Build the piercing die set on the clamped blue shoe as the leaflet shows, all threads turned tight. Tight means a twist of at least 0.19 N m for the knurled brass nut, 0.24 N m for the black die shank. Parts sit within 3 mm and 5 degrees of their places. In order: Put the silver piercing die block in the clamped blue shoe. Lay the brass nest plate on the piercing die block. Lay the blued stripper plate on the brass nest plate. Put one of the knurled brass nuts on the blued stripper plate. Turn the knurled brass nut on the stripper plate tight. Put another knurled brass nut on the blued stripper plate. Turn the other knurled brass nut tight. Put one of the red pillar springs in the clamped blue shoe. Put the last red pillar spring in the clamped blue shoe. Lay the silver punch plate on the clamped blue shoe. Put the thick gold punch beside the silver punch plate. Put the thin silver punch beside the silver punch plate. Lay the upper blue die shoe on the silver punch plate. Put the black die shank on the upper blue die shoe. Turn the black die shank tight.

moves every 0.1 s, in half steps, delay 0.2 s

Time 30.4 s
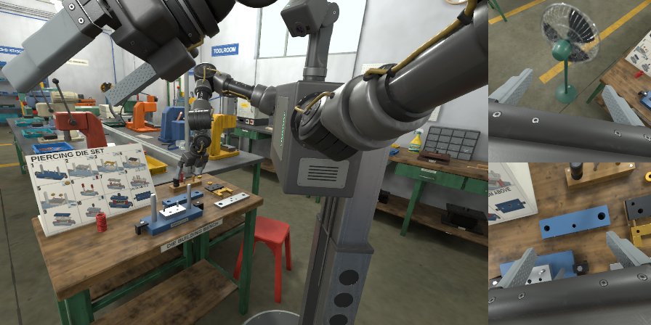C517 R444599507467589531569500573110e460493527 L455505315420560497508515599110e555474276

R560534590494498494500e577552628
R576536576494500494500e579550612
R586538562494500496500e580558596
R594540546496500496500e576562580
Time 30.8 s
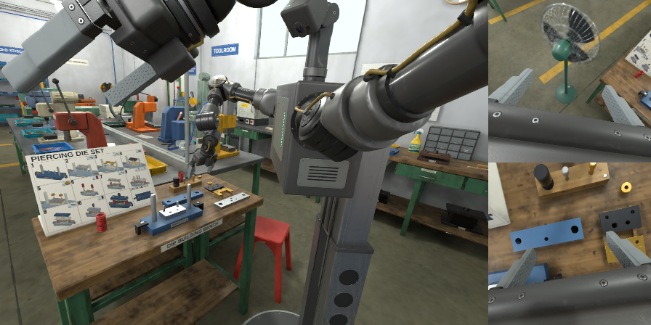C517 R452604523470591528568500573110e471501548 L455505315420560497508515599110e555474276

R596544538496500496500
R588546530496500494500e574560556
R576550526e574564552
R550548522498500498500e566556542
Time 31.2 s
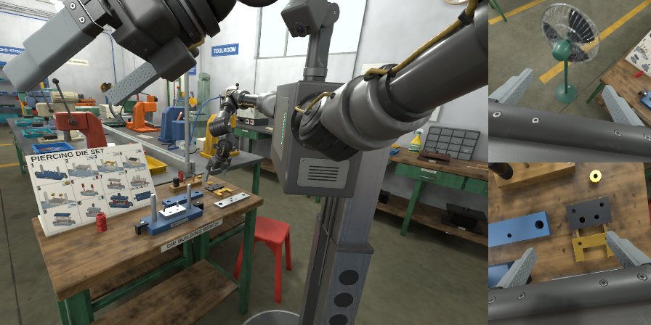C517 R470613532473593525568500573110e485512564 L455505315420560497508515599110e555474276

R526542518498500498500e558546532
R508530512
R500516506
R496508502
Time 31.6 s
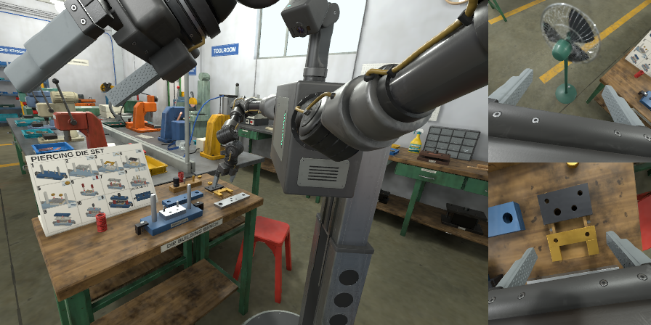C517 R479622537475594523568500573110e498523573 L455505315420560497508515599110e555474276

R498504500
hold
hold
R502504500
R502508500
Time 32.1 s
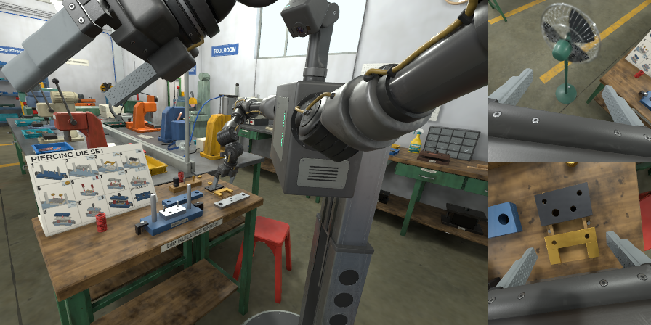C517 R479623537475594523568500573110e501525574 L455505314420560497508515599110e555474276

R500518500
R500526500500502502500
R498532502
R496530504
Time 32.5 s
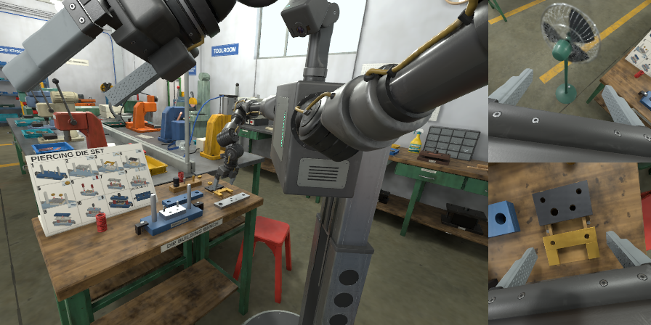C517 R479626537475594523568500573110e501527574 L455505314420560497508515599110e555474276

R494524506
R496514504
R498506502
hold
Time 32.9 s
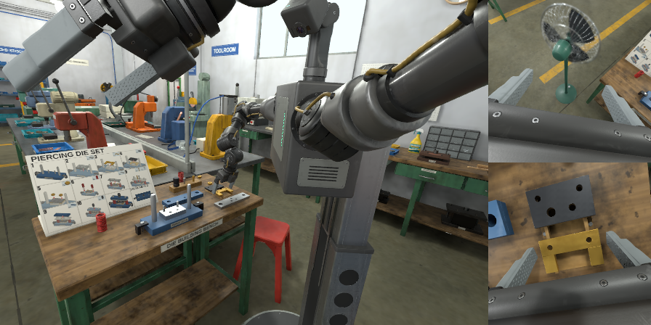C517 R478631538475594524569500573110e502529574 L455505315420560497508515599110e555474276

hold
R500500500500500500460
R500500500500500500460
R500500500500500500460
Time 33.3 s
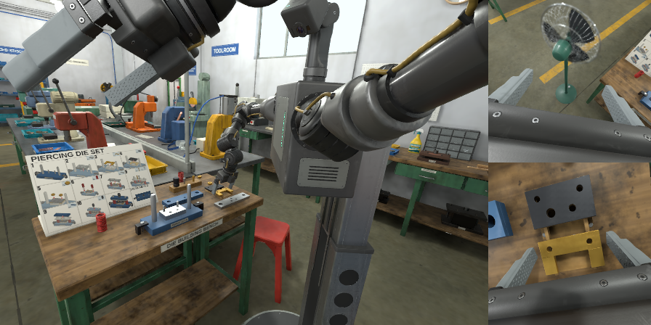C517 R478632538475594524569500573110e502530574 L455505314420560497508515599110e555474276

R500500500500500500460
R500500500500500500490
R500500500500500500490
R500500500500500500490
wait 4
R500492500
R500482500
R500462498
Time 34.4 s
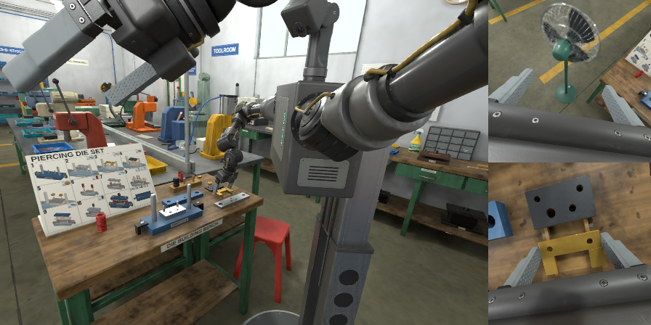C517 R478632538475594524569500573094e502529574 L455505315420560497508515599110e555474276

R498444496
R492422488
R486410478500500498500
R474404464e432432462
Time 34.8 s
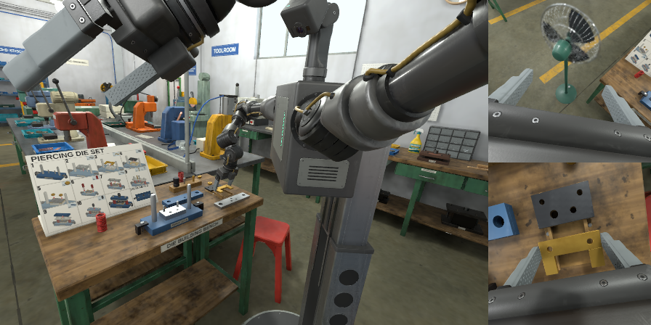C517 R478625538475594523568501573094e502526575 L455505315420560497508515599110e555473276

R466404454e408402442
R460414448e404390428
R460426444e402362400
R456432438e415360386
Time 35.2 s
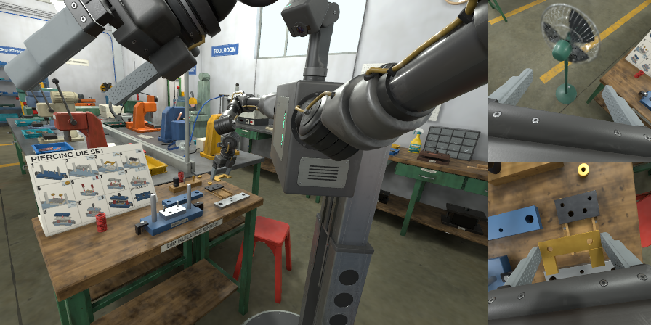C517 R473605530475594523568501573094e487508565 L455505315420560497508515599110e555473276

R450432432e436394398
R446438422
R440446416
R436456412500500502500
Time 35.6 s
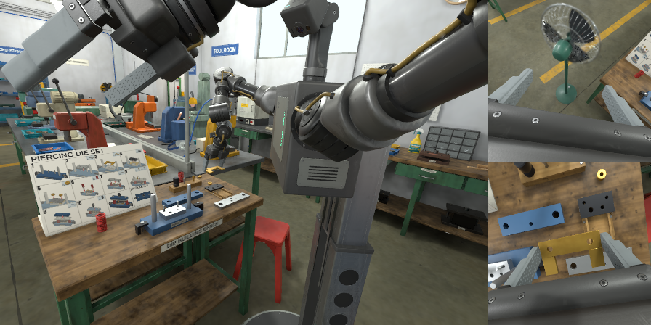C517 R465594520475594523568500573094e475489549 L455505314420560497508515599110e555473276

R434466406
R434478404
R432490402e460492406
R434506406e462502406
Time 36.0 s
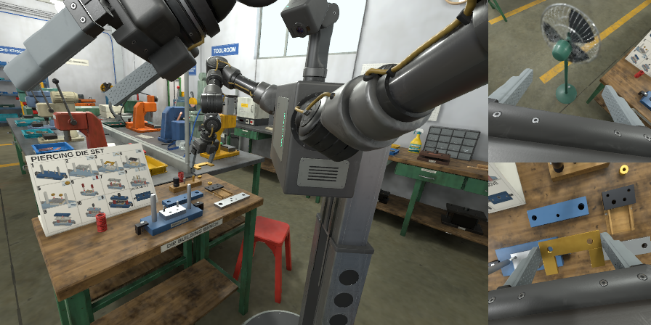C517 R454585503475594523569500573094e467481532 L455505315420560497508515599110e555473276

R436524410
R440544416
R448564424
R458580440
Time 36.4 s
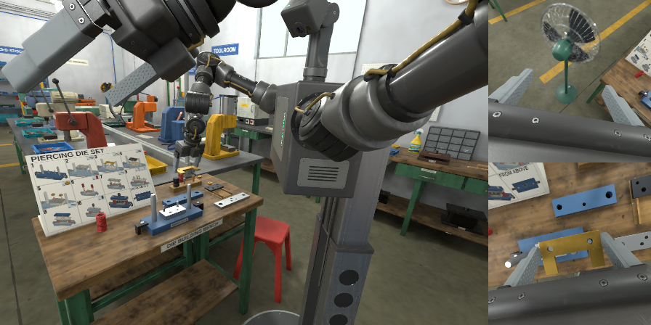C517 R439587482475594524569500573094e458483509 L455505314420560497508515599110e555473276

R470590458
R482588476
R492578488
R496556496
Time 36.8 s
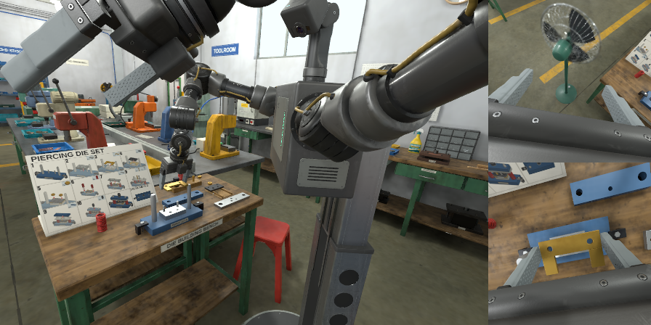C517 R432600471475594524569500573094e453495500 L455505314420560497508515599110e555473276

R500538500
R500520500
hold
L502500500
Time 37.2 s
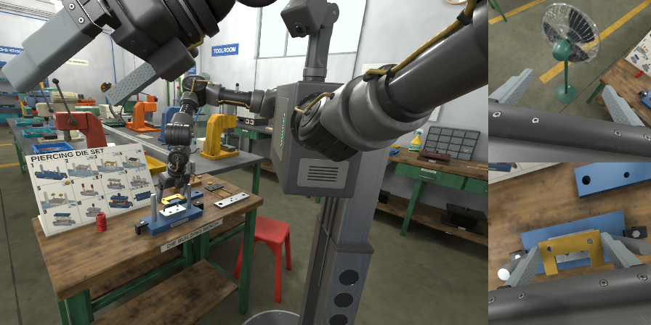C517 R431613469475594523569500573094e451505496 L455505315420560497508515599110e555474276

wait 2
R500500502
R500502502
R500506502
R500508502
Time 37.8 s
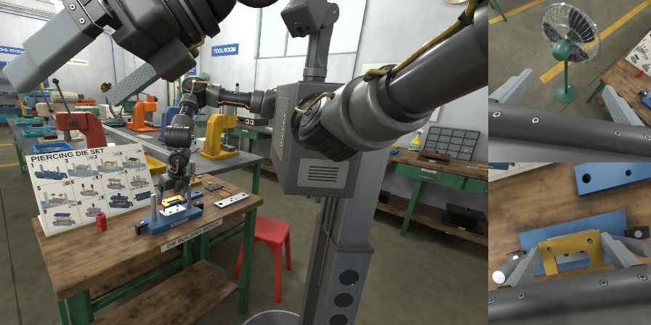C517 R431614469475594523569500573094e451507497 L455505314420560497508515599110e555474276

R500508502502500500500
R500506500
R502506500
R502506500
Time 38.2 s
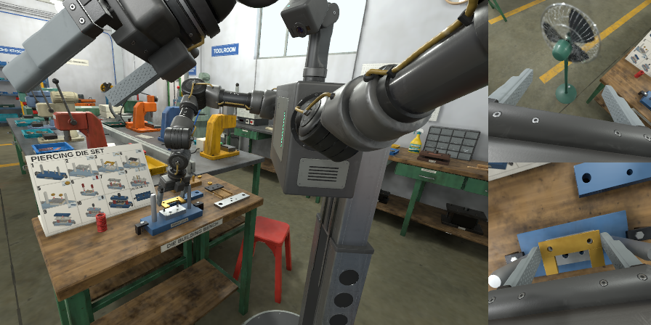C517 R431615469475594524569500573094e451508496 L455505314420560497508515599110e555474276

R500506500
R500506500e500514510
R500508500e500522514
R502510500e500528514
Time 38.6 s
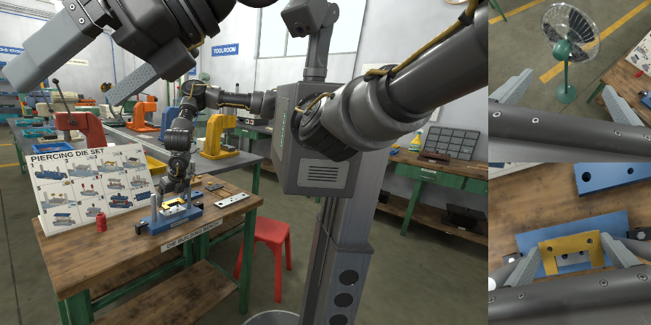C517 R431617469475594524569500573094e450510496 L455505314420560497508515599110e555474276

R500510500
R500508500
R500506500
R502506500
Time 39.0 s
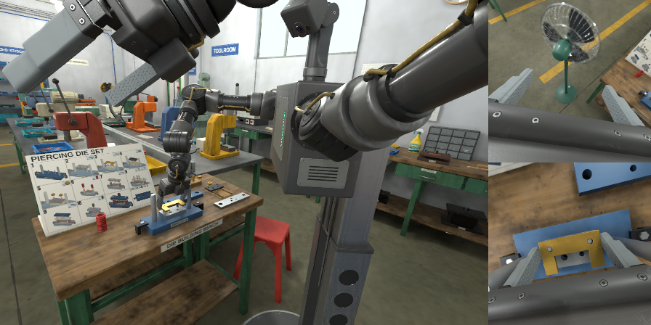C517 R431619469475594524569500573094e450514498 L455505315420560497508515599110e555474276

R502508500
R500510502
R500510502
R500510500
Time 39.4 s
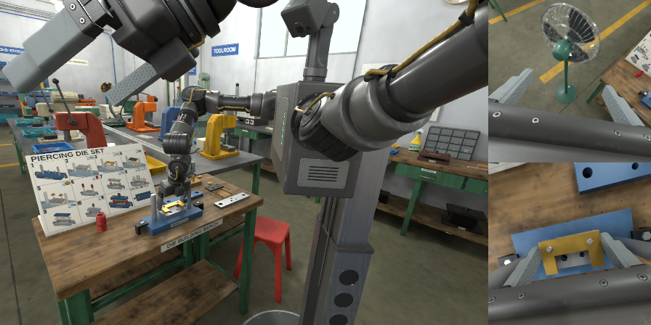C517 R431621469475594524569500573094e450515498 L455505314420560497508515599110e555474276

R500510500
R500508500
R500506500
hold
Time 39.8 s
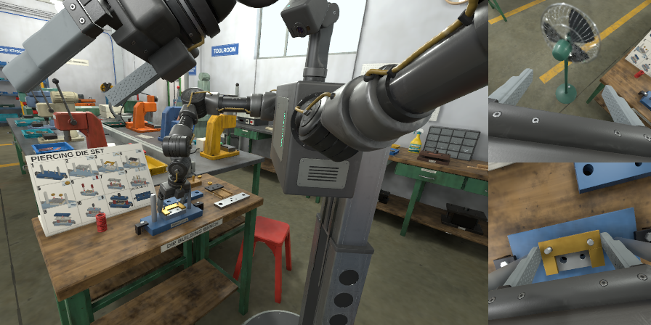C517 R431623469475594524569500573094e450517497 L455505314420560497508515599110e555474276

hold
R500502502500500500510
R500500502500500500507
R500498500
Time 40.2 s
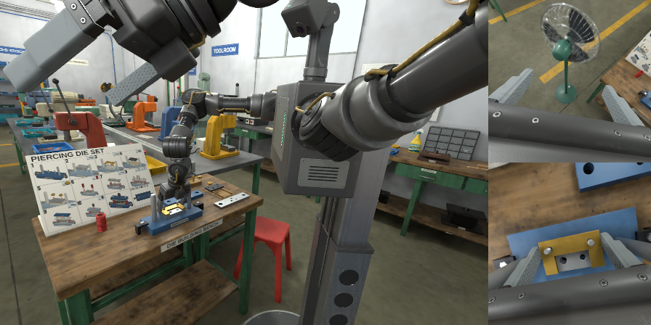C517 R431623469475594524568500573094e450517498 L455505314420560497508515599110e555474276

R502498500
hold
hold
hold
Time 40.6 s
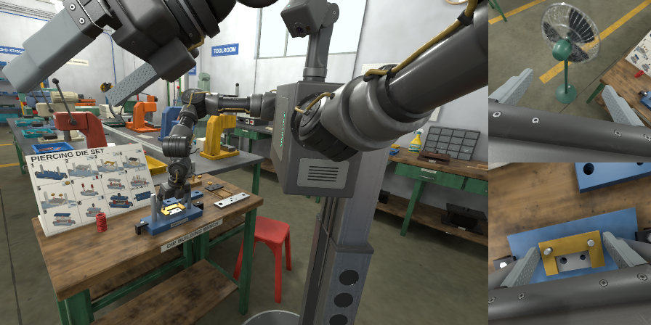C517 R431623469475594524568500573101e450517498 L455505314420560497508515599110e555474276

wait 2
R502492498
R504482496
R508464490
R514448488
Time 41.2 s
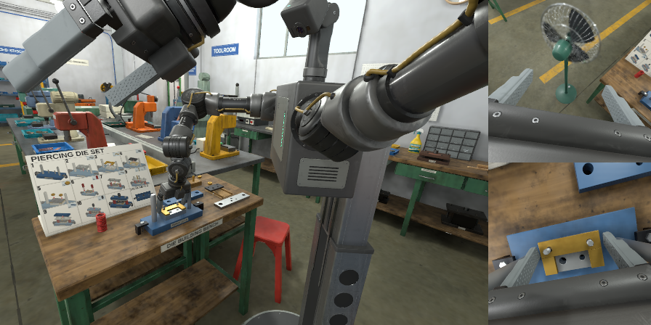C517 R431622469475594524569500573101e450516498 L455505314420560497508515599110e555474276

R518428482
R526414480500500500510e506424484
R532402486502500500500e512398476
R542400502e518394488
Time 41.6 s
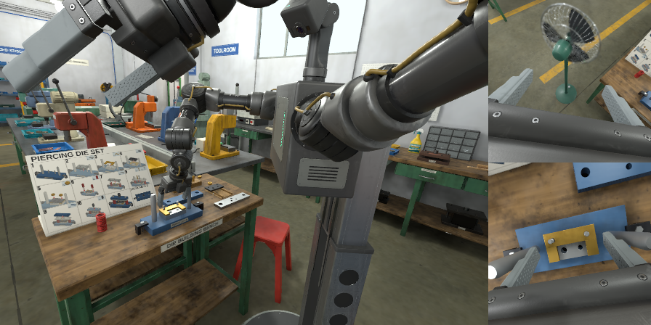C517 R434611466474594523568501573101e451506497 L455505314420560497508515599110e555474276

R552414534504500502500
R560440566504502504500
R560468592504502504500e522446546
R555490604504500502500e520460548
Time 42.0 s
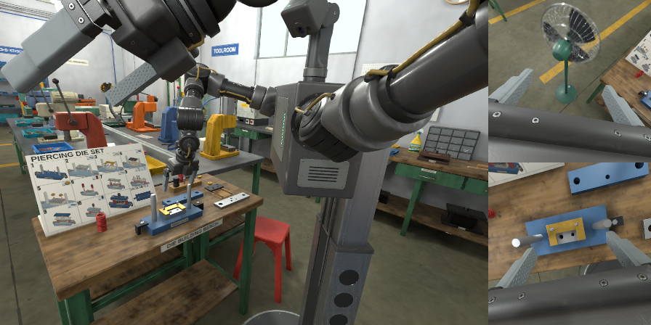C517 R442593469473593525568500573110e454489499 L455505314420560497508515599110e555474276

R551508608506500502500
R549516608506500502500
R545526606506502504500
R541532608504500504500
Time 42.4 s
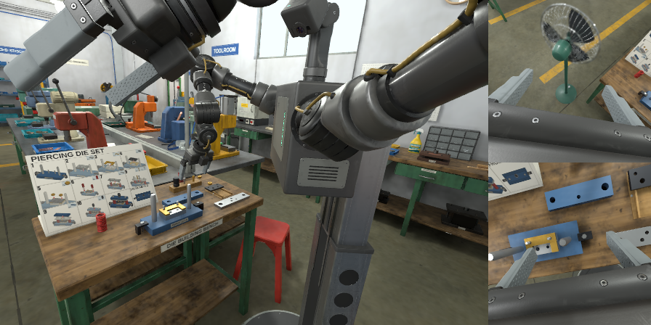C517 R452591486471592527568500573110e457484506 L455505315420560497508515599110e555474276

R539538606504500504500
R537540606504500504500e524552590
R533544604506500504500
R532548602506500504500
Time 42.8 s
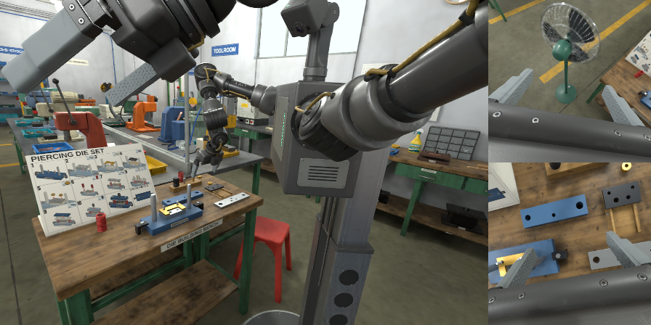C517 R461598509468590530568500573110e460495527 L455505315420560497508515599110e555474276

R528552602504500504500e573572632
R526556600504500504500e603572645
R520560594502500504500e631582651
R514560584502500504500e651588635
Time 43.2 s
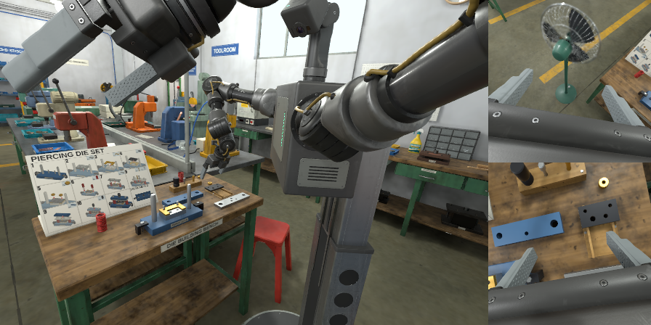C517 R466606527466588532568500573110e468504544 L455505314420560497508515599110e555474276

R506552568e638574601
R500542550502500502500e606554563 Le498496500
R494530528502500502500e564536536
R492516514e536520518
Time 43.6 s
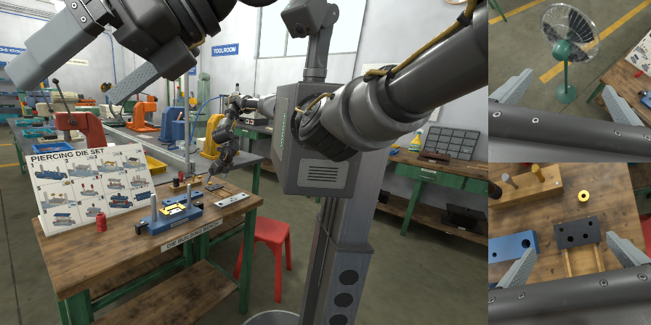C517 R469618544465587534569500573110e494520570 L455505315420560497508515599110e555474276

hold
R498502500
hold
hold
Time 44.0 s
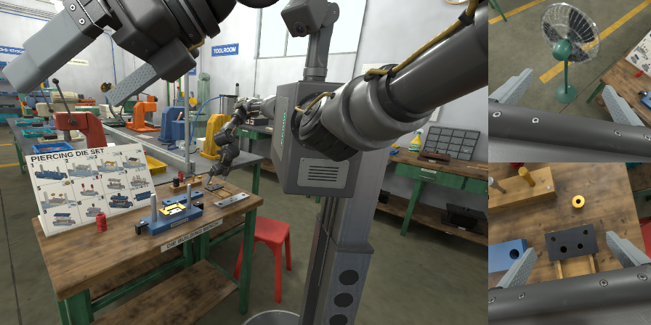C517 R468623548464587535569499573110e502525575 L455505314420560497508515599110e555474276

hold
R498504500
R496510502e510512506
R492520506e518522506
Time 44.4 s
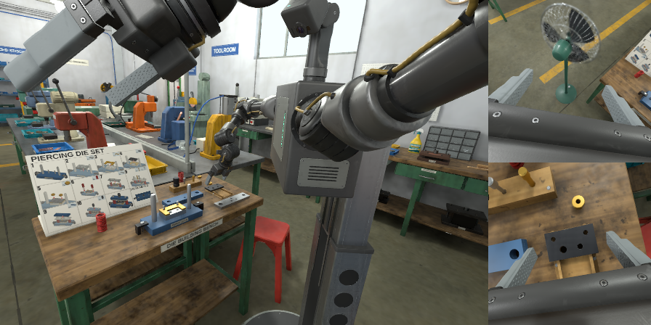C517 R468623548464587535569500573110e503525575 L455505314420560497508515599110e555474276

R490528510e518522506
R488532512
R486532512498500502500
R490524508
